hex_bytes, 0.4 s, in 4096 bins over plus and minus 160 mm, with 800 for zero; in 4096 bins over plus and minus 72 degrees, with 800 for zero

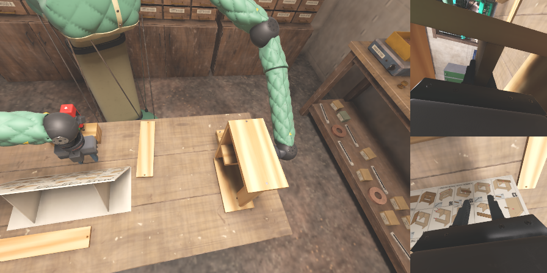R -335 718 301, 0 100 0, 97 0 26, 40. L 239 705 328, -96 0 -26, 0 100 0, 16. Base. Camera 868, 11 85 51, 99 -13 0

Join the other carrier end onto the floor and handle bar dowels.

8097FE7FB800800800A3E80A83A804800800800FFF800800800
